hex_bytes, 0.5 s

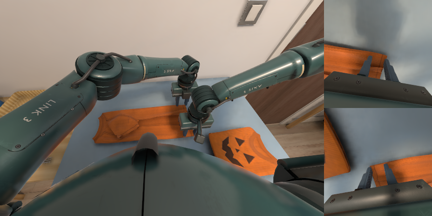R 117 450 224, 0 100 1, -99 0 -11, 34. L 99 451 389, 0 100 0, 99 0 11, 34. Base. Head -6 52. Camera 488, 0 78 62, 100 0 0

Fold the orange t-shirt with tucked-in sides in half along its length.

7F67FD8317FE7F67F8B1A819803836800800800B11800800800800800
